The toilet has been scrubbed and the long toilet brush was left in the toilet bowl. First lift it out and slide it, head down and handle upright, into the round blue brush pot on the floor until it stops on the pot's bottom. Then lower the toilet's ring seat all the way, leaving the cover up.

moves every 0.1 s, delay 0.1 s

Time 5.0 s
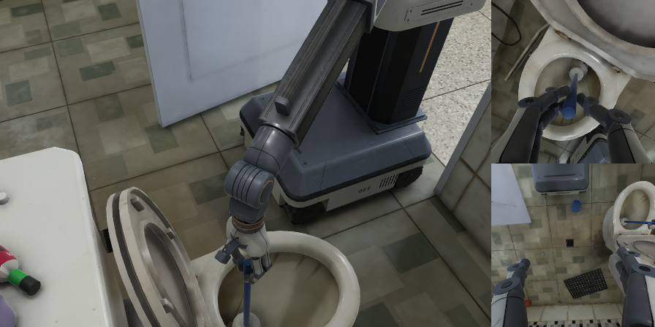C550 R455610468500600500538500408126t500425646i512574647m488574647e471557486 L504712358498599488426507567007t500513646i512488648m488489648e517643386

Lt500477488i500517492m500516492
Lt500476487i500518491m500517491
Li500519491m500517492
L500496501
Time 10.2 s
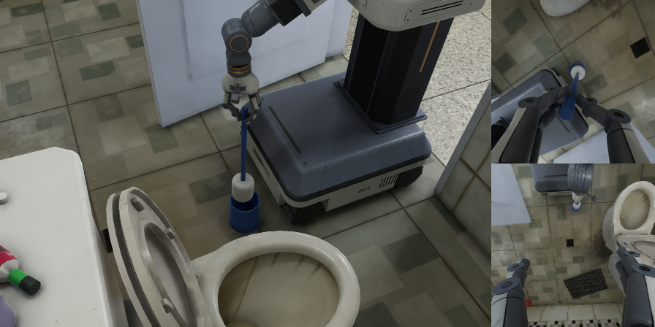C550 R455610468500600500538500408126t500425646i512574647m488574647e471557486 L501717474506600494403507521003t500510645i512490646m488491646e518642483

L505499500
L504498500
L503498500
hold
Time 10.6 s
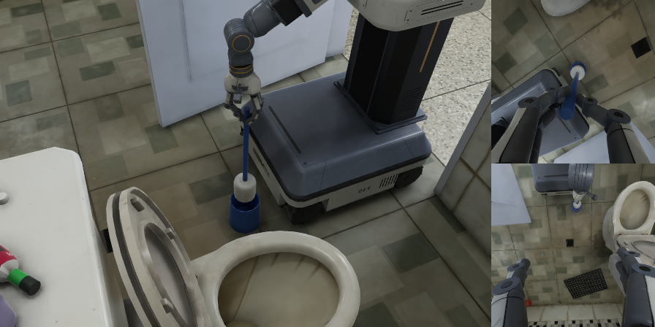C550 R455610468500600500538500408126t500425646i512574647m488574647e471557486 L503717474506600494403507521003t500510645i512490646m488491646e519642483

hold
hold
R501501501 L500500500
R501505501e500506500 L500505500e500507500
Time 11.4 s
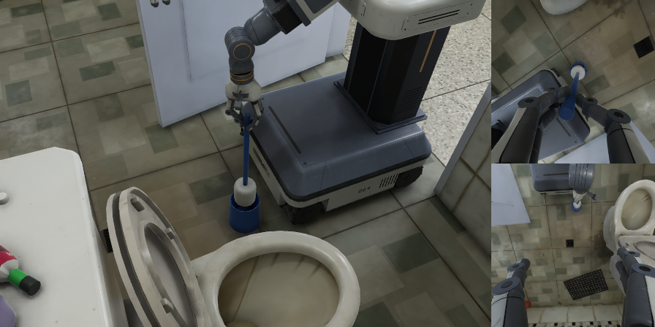C550 R455617468500600500538500408126t500425646i512574647m488574647e471562486 L503723474506600494403507521003t500510645i512490646m488491646e520647483

R501528501e501528501 L500527501e499528500
R501525501e501526501 L500525500e499526500
R501522500e500523500 L501522500e500523499
R500521500e500522500 L501521500e500522500
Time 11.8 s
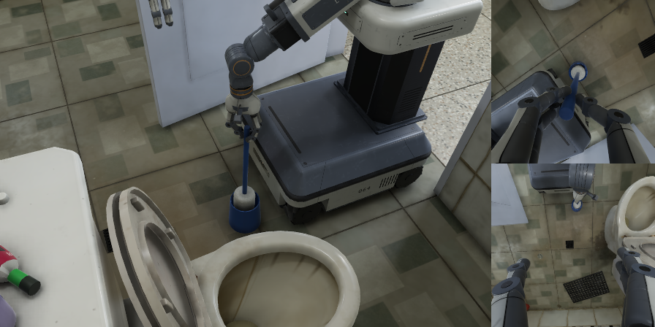C550 R455629468500600500538500408126t500425646i512574647m488574647e471574486 L503735474506600494403507521003t500510645i512490646m488491646e519658483

R501521500e500522500 L501521500e500522500
R501522501e500523500 L500522500e499523500
R501521501e500523500 L500521501e500522500
R500519500e500520500 L500519501e500520500
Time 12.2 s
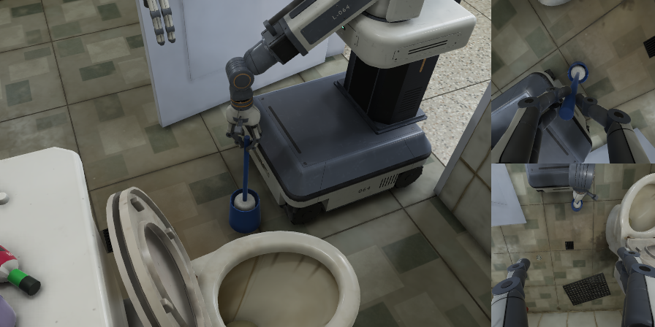C550 R455639468500600500538500408126t500425646i512574647m488574647e471583486 L503745474506600494403507521003t500510645i512490646m488491646e519668483

R500517500e500519500 L500517500e500518500
R500514501e500516500 L500513500e500515500
R501507501 L501507500
hold
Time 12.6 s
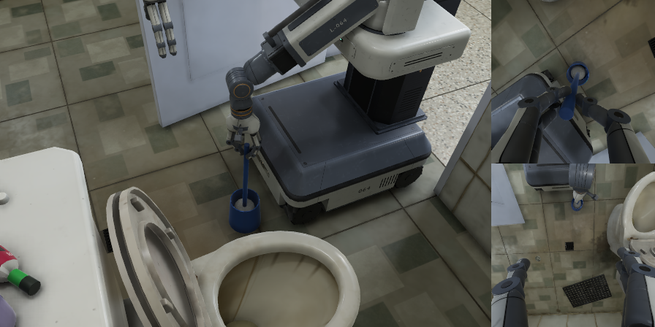C550 R455646468500600500538500408126t500425646i512574647m488574647e471592486 L503752474506600494403507521002t500510644i512490646m488491646e519676483

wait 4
Lt500489495i500511496m500508497
Lt500501500i500501500m500501500
Lt500502500i500499500m500499500
Lt500502500i500497500m500497500
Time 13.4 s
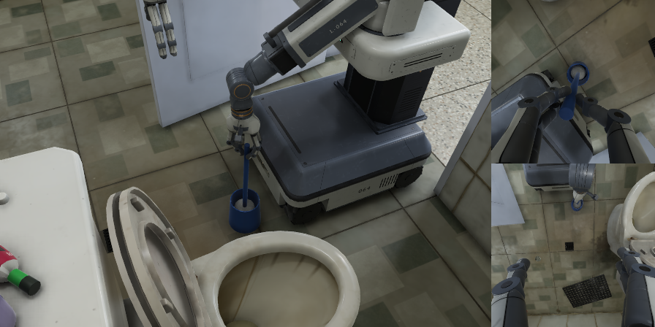C550 R455646468500600500538500408126t500425646i512574647m488574647e471592486 L503752474506600494403507521004t500511645i512489647m488491646e520677483

Lt500503500i500496500m500496500
Lt500505500i500494500m500493500
Lt500506500i500494500m500492500
Li500496500m500494500
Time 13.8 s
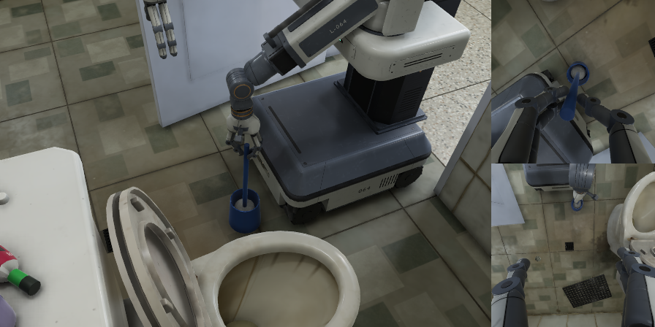C550 R455646468500600500538500408126t500425646i512574647m488574647e471592486 L503752474506600494403507521012t500515645i512485647m488487646e520677483

Lt500502500m500497500
hold
L500496499t500509500i500491500m500492500
L499490497t500510501m500491501
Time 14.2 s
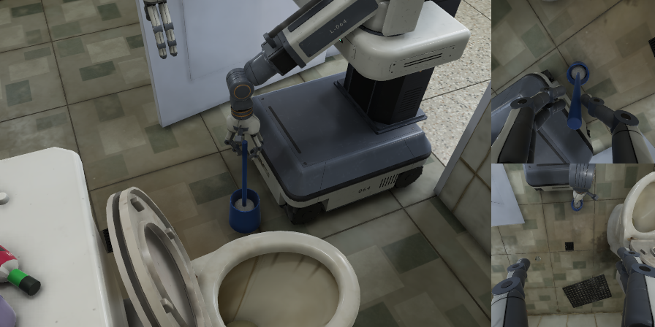C550 R455646468500600500538500408126t500425646i512574647m488574647e471592486 L503752474506600494403507521021t500519645i512481647m488481646e520677483

L498481493i500492500m500492500
L498474490t500504500i500496500
L496467486m500498500
L492460480
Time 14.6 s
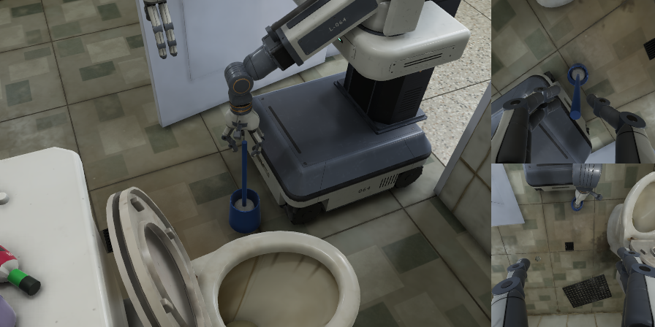C550 R455646468500600500538500408126t500425646i512574647m488574647e471592486 L502744470506600494403507521039t500529646i512473647m488473646e520671481

L488457473499499500500
L486459469498498502500
L485461466497497504500
L486462464496496505500
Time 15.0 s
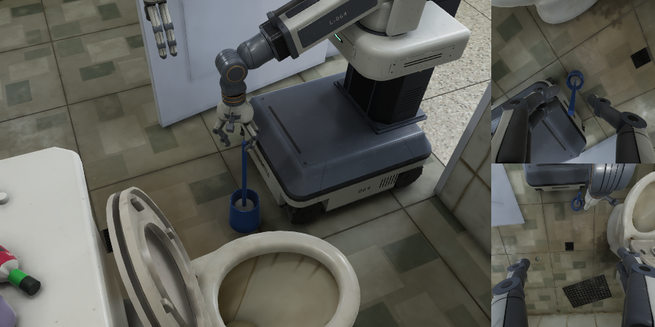C550 R455646468500600500538500408126t500425646i512574647m488574647e471592486 L497726458504600493402505519039t500529645i512472647m488472647e517658473

L486462463496496505500
L487462463496496505500
L488463463495496505500
L489463463495496506500
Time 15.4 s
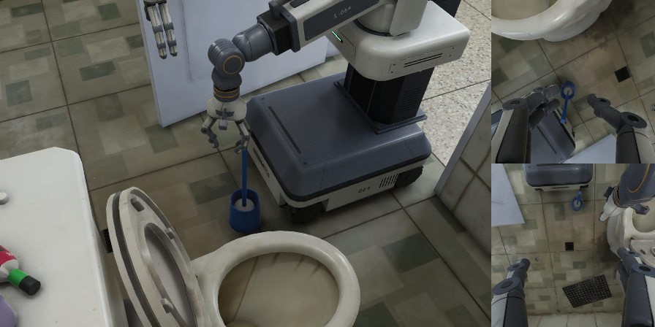C550 R455646468500600500538500408126t500425646i512574647m488574647e471592486 L491710442497599488401498513040t500529645i512472647m488472647e515646463

L489463462495496506500
L489463462495496506500
L489463462495496506500
L489463462495496506500
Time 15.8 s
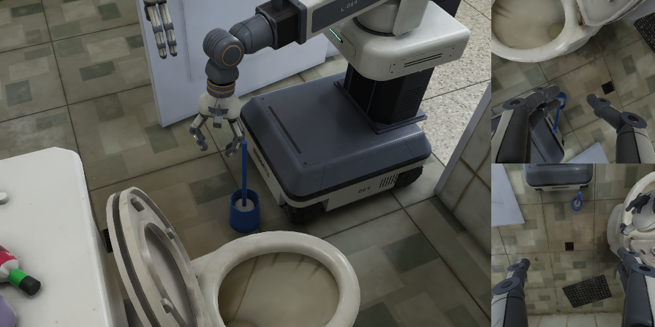C550 R455646468500600500538500408126t500425646i512574647m488574647e471592486 L486695426489598481401491508040t500529645i512472647m488472647e513635453

L489463462495496505500
L489463463495496505500
L489463463495496506500
L489463462495496506500
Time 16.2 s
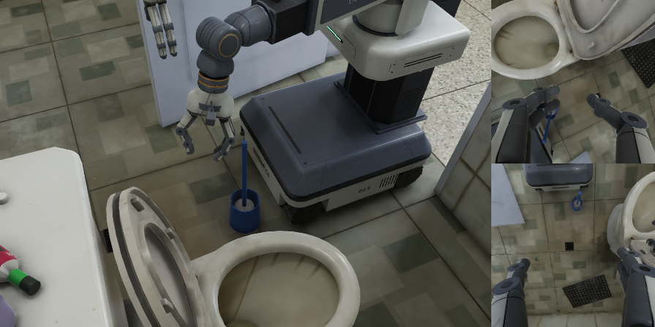C550 R455646468500600500538500408126t500425646i512574647m488574647e471592486 L481679409483595474401483503040t500529645i512472647m488472647e511624442

L488463462495496506500
L488464462496496506500
L489464462496496506500
L488464462495496506500
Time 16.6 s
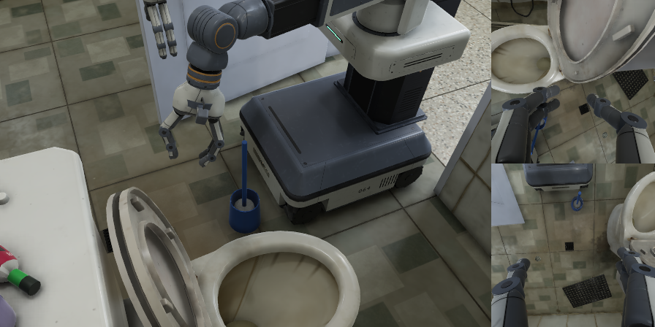C550 R455646468500600500538500408126t500425646i512574647m488574647e471592486 L475664393477592467403475498040t500529645i512472647m488472647e508613431

L487465461495496506500
L486467460495495506500
L484470459495496506500
L481475458496497505500
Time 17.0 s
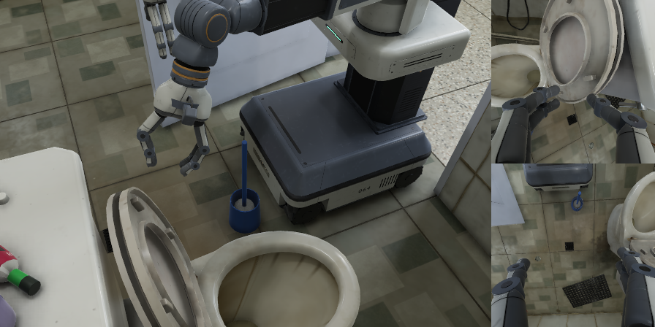C550 R455646468500600500538500408126t500425646i512574647m488574647e471592486 L469650375472587460406467494040t500529645i512472647m488472647e504603419

L479484461497498503500
L480495467
L483504477
L487507486
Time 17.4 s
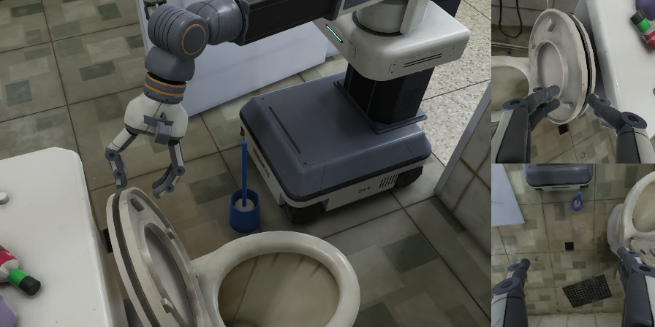C550 R455646468500600500538500408126t500425646i512574647m488574647e471592486 L460645359470585457407463493040t500529645i512472647m488472647e496598406

L492506494
L497503499
hold
hold
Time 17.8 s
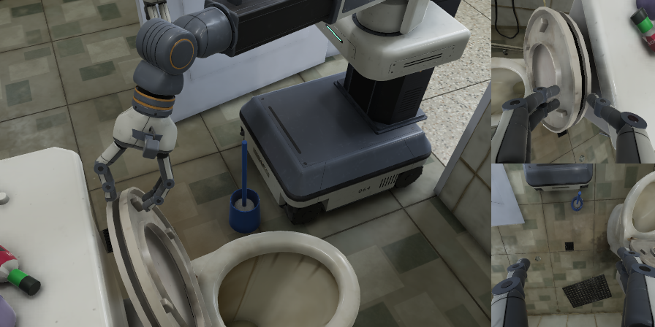C550 R455646468500600500538500408126t500425646i512574647m488574647e471592486 L457648357470585457407463493040t500529645i512472647m488472647e492601402

hold
hold
hold
L501497501
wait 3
L500500500
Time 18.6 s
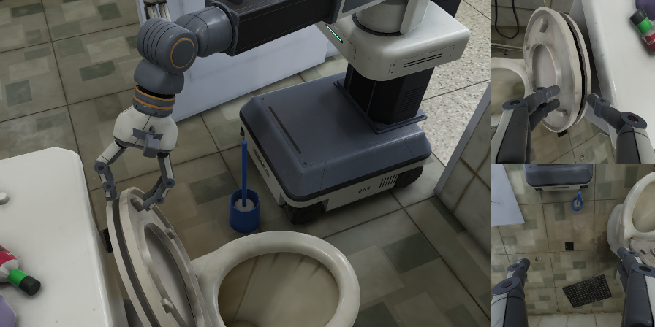C550 R455646468500600500538500408126t500425646i512574647m488574647e471592486 L457647357470585456407463493040t500529645i512472647m488472647e493601402

L500502499
L500503499
L500503499
L499503498
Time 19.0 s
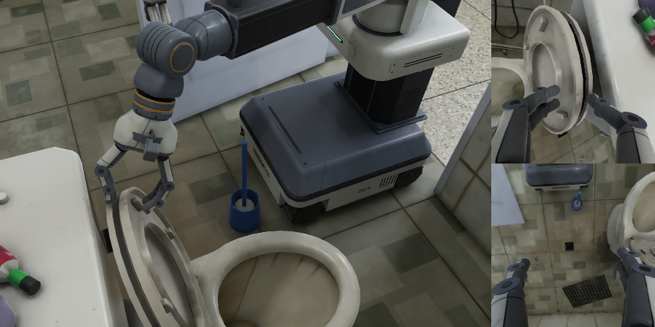C550 R455646468500600500538500408126t500425646i512574647m488574647e471592486 L457649356470585457407463493040t500529645i512472647m488472647e492602401

L499503498
L499503498
L499503499
L499503499
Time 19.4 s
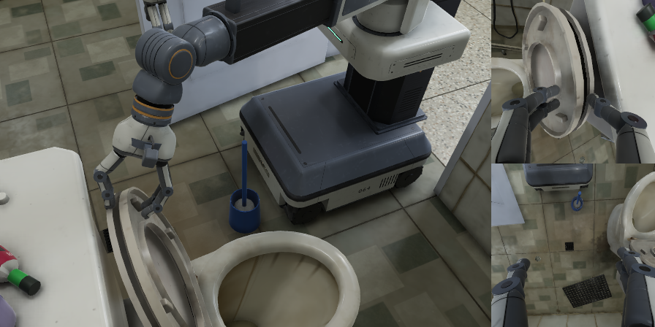C550 R455646468500600500538500408126t500425646i512574647m488574647e471592486 L456651355470585456407463493040t500529645i512472647m488472647e492603400

L499504499
L501498501
hold
Lt500500501
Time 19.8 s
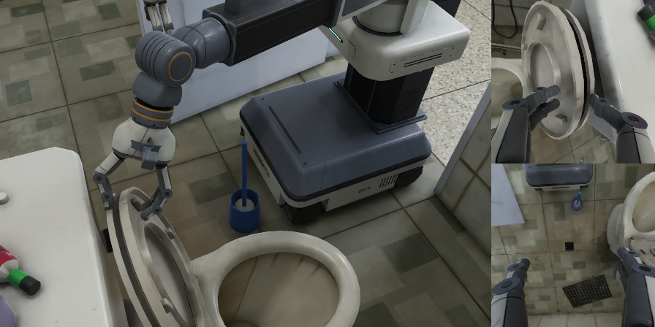C550 R455646468500600500538500408126t500425646i512574647m488574647e471592486 L456651355469585456407463493040t500529645i512472647m488472647e491604400

hold
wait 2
L506498502500499501500t500499500i500504500m500504500
L510498503500498501500t500495499i500503499m500503499
L509498503t500492498i500505499m500504499
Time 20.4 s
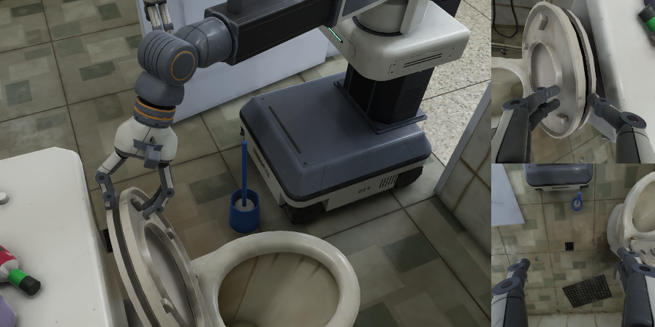C550 R455646468500600500538500408126t500425646i512574647m488574647e471592486 L457651355469584456408462492040t500530646i512474647m488474647e492604400

Lt500491498i500505499m500504499
Lt500492498i500505499m500505499
Lt500493498i500505499m500505499
L502498501t500502501i500498501m500499501
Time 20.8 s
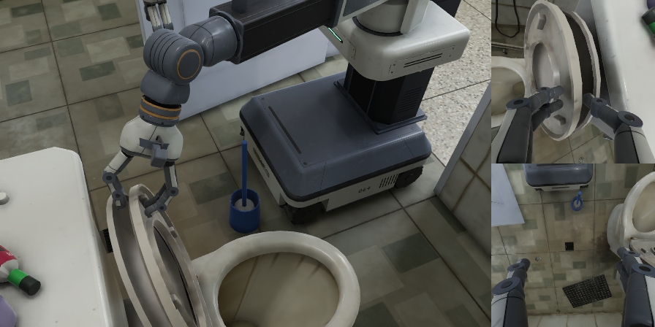C550 R455646468500600500538500408126t500425646i512574647m488574647e471592486 L459651356469584456408462491026t500522644i512479646m488478646e494604401

L511499504499499500500t500504502
L522499508499497501500i500497501m500497501
L532498511499496501500t500502501
L538497513500495501500
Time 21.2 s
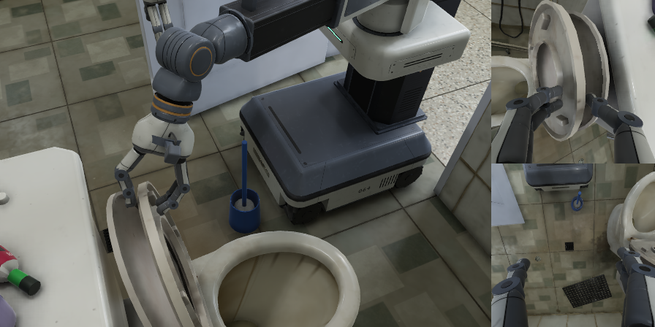C550 R455646468500600500538500408126t500425646i512574647m488574647e471592486 L465652358470584454408461489032t500526646i512477647m488477646e498605403

L542497514501495503500
L544497514503496506500
L548498512505497508500t500499500
L550500511506498508500t500499499
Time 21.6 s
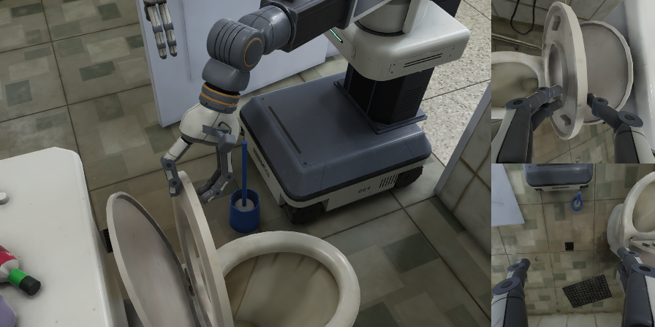C550 R455646468500600500538500408126t500425646i512574647m488574647e471592486 L483651363468583455412456482033t500526646i512476647m488476647e515605410

L552504510507498508500
L552508508508499509500
L552512506509501509500
L552515504509502509500i500501500
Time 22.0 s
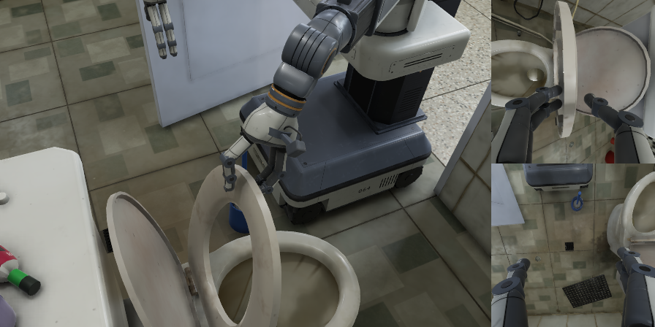C550 R455646468500600500538500408126t500425646i512574647m488574647e471592486 L505654367458583463419447476032t500525645i512476647m488476647e539608412

L552519503509503509500
L551522502509505509500m500501500
L549524501509506508500
L547528500508507508500
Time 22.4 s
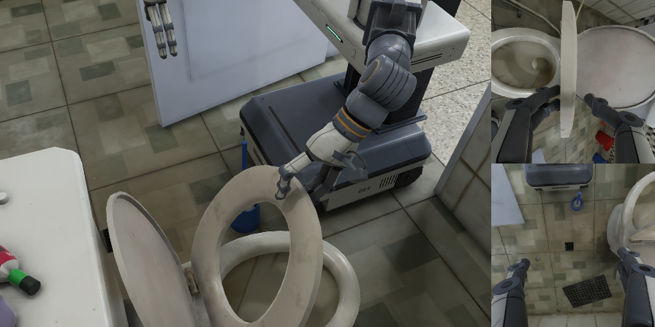C550 R455646468500600500538500408126t500425646i512574647m488574647e471592486 L527663368445580476425440473032t500525645i512476647m488476647e563615408

L545532500507508508500m500502500
L543534499507509508500i500502499
L540536498506510507500
L538539498505510507500
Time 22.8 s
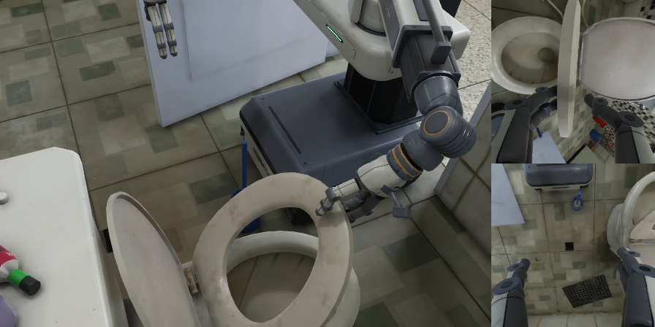C550 R455646468500600500538500408126t500425646i512574647m488574647e471592486 L545677367434575492429434475032t500525645i512476647m488476647e583629399

L534542499503510507500
L531544499502511506500m500503499
L527545499501511505500i500503500
L524546499500510505500
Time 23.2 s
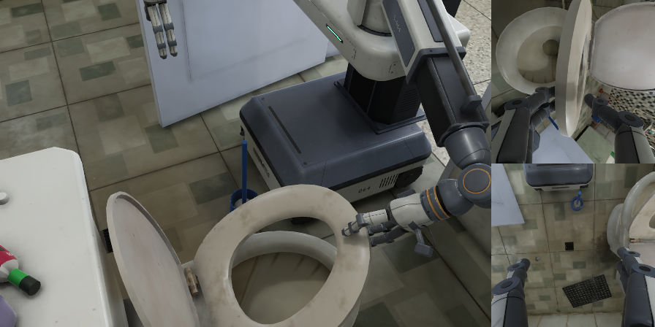C550 R455646468500600500538500408126t500425646i512574647m488574647e471592486 L559696367426567506433428483032t500525645i512476646m488476647e599647389

L521547500498510505500
L519548500497509505500
L516548501496507504500
L513547502495505504500m500503499
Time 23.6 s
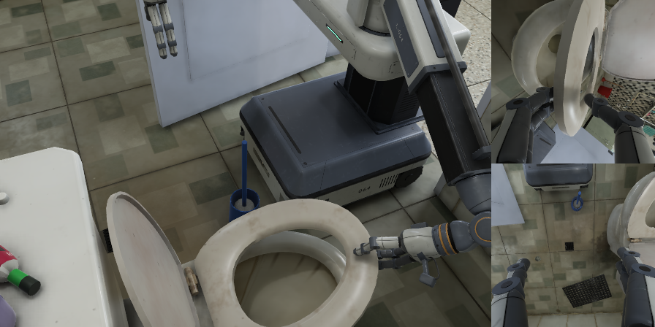C550 R455646468500600500538500408126t500425646i512574647m488574647e471592486 L568717367422562514437422494032t500525645i512476647m488476647e609668382

L509543503494503503500
L507538503494502503500
L504531502495501502500
L503524501497500502500i500502499
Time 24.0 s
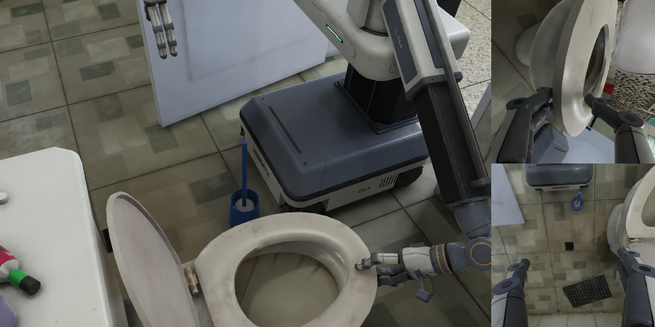C550 R455646468500600500538500408126t500425646i512574647m488574647e471592486 L572736367420558513442419503031t500525645i512477647m488476647e615687382

L502517501498499502500
L502512501498500503500
L501507501
L501504501499500501500
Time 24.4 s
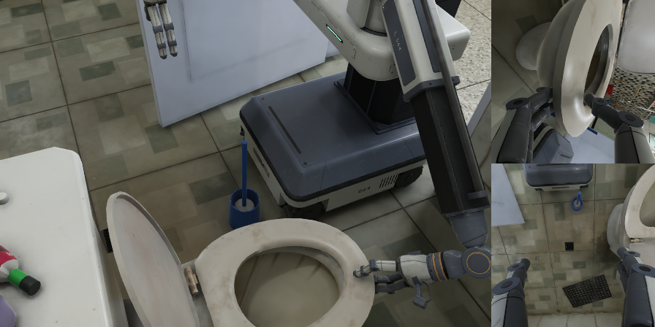C550 R455646468500600500538500408126t500425646i512574647m488574647e471592486 L572743368417555511445417505031t500525645i512477647m488476647e617697382

L500502501499500501500
L500502500
L501502500500500501500
L501502501500500502500
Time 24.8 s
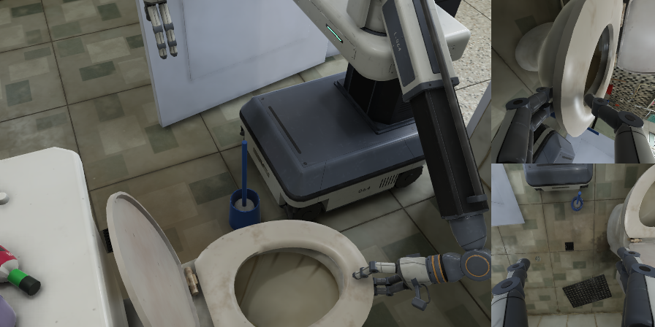C550 R455646468500600500538500408126t500425646i512574647m488574647e471592486 L572745368417554511446416506031t500525645i512477647m488476647e617699382

L500502501
L500503501499500501500
L500503500i500499500
L500503500499500501500m500499500
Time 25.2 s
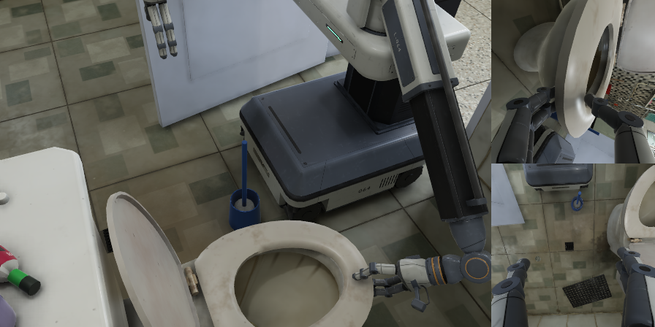C550 R455646468500600500538500408126t500425646i512574647m488574647e471592486 L572747368415552510448415506030t500525645i512478646m488478646e618702382

hold
L500500501m500498501
hold
hold
Lt500499500
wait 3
L500499500
hold
hold
L505499501t500504501i500495501m500495500
